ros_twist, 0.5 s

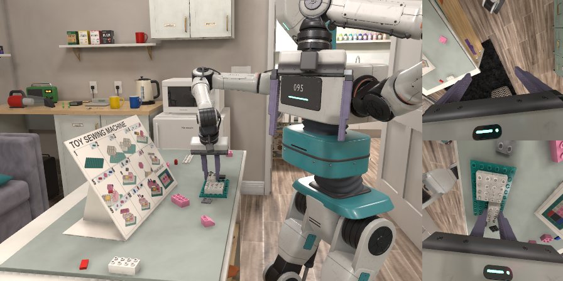R 346 -235 870, -19 -34 -92, 88 -47 0, 31. L 353 313 1145, 15 13 -98, -68 73 0, 128. Base. Camera 795 886 1303, -36 -90 -24, -93 37 -2

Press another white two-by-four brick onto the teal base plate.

right_twist: {linear: {x: 0.005, y: 0.008, z: -0.006}, angular: {x: 0.00, y: 0.00, z: 0.00}}
right_gripper: {position: 0.021}
left_twist: {linear: {x: 0.000, y: 0.000, z: 0.000}, angular: {x: 0.00, y: 0.00, z: 0.00}}
left_gripper: {position: 0.128}
cmd_vel: {linear: {x: 0.000, y: 0.000}, angular: {z: 0.000}}
